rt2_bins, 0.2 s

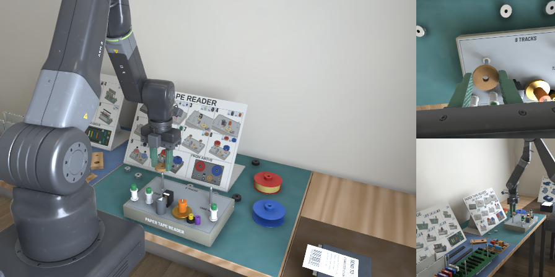R 451 11 873, 0 0 -100, 0 -100 0, 39. Base. Camera -298 -470 1389, 82 36 -43, 42 -91 4

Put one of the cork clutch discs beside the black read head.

0 128 127 126 128 128 128 188 128 128 128
